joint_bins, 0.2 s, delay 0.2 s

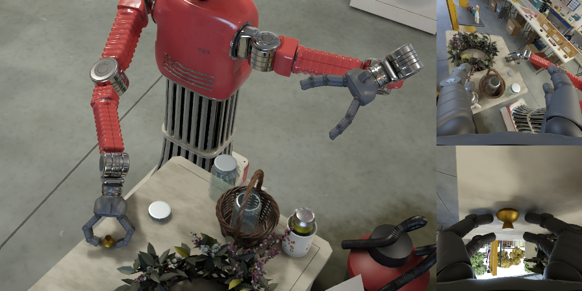R joints 81 -15 -78 33 53 -46 -68, 753 172 774, 56 33 -76, -51 86 0, 47, tips 18 -31 130, 18 32 130, -18 31 131, -18 -31 130. L joints 93 106 -41 90 -44 89 -100, 357 547 1234, 68 -55 -48, -41 -83 37, 126, tips 18 74 147, 18 -74 147, -18 -74 147, -18 74 147. Torso joints 321. Camera 1496 862 2237, -62 -32 -71, -54 84 9

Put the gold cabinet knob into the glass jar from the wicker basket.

128 128 128 128 128 128 128 88 128 130 128 128 126 128 128 125 128 128 131 128 128 128 128 128 128 128 128 255 128 128 128 128 128 128 128 128 128 128 128 128 128
